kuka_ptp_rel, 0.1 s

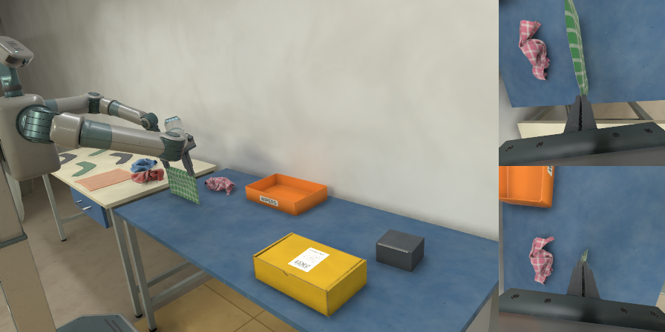R joints 67 26 -74 92 59 -90 -29, 683 -121 170, 19 0 -98, -98 0 -19, 2. L joints 88 26 -108 92 76 -67 -20, 684 120 170, 20 0 -98, -98 0 -20, 2. Torso joints 821. Base. Camera -236 -1673 751, 61 73 -31, 74 -66 -11

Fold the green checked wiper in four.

R: PTP_REL {A1 -1.19, A2 0.76, A3 -0.68, A4 2.34, A5 -2.33, A6 0.67, A7 1.81}
R: GRIP(0.8)
L: PTP_REL {A1 -0.28, A2 0.37, A3 -1.40, A4 2.40, A5 -3.33, A6 0.81, A7 3.45}
L: GRIP(1.0)
SET_torso({t1 -0.9})
